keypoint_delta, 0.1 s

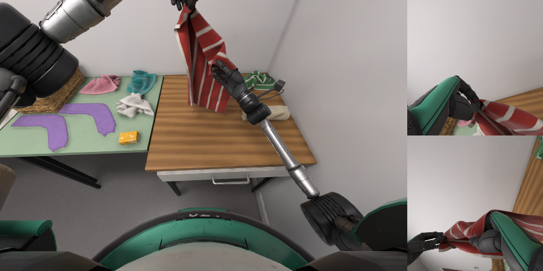R 54 240 467, -79 -59 18, 8 20 98, 0, tips 15 43 124, 21 52 126, 3 50 125, -13 47 121, -28 49 110. L -40 106 512, -16 89 43, 33 46 -83, 0, tips 15 -43 122, 16 -58 125, 5 -55 125, -12 -50 121, -28 -52 109. Base. Head 0 52. Camera 1348, 0 82 57, 100 0 0

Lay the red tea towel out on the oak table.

R518482510484523491484522491t504531485i498480491m501491496r500500500l500500500 L485507503505500500506501501t504472485i504521491m500509496l500500500 B500500500
